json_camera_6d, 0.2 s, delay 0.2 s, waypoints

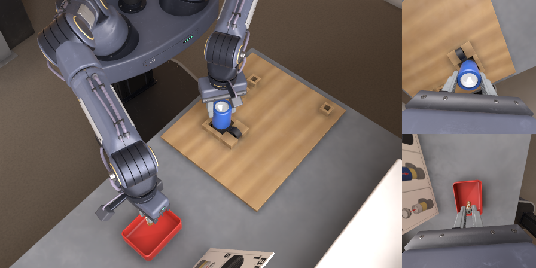R -118 177 1054, 2 54 84, -75 -55 37, 13. L 53 -63 1232, 2 54 84, -97 21 -11, 49. Base. Camera 1844, -2 -54 -84
{"right": {"position": [-0.118, 0.177, 1.054], "rotation": [-0.659, 0.638, -0.399, -0.752, -0.546, 0.369], "gripper": 0.013}, "left": {"position": [0.053, -0.063, 1.232], "rotation": [0.236, 0.815, -0.530, -0.972, 0.207, -0.115], "gripper": 0.049}, "base": [0.000, 0.000, 0.000]}

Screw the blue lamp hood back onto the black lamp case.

{"right": {"position": [-0.118, 0.177, 1.053], "rotation": [-0.659, 0.639, -0.396, -0.752, -0.547, 0.368], "gripper": 0.009}, "left": {"position": [0.053, -0.063, 1.232], "rotation": [0.237, 0.815, -0.529, -0.971, 0.208, -0.116], "gripper": 0.070}, "base": [0.000, 0.000, 0.000]}
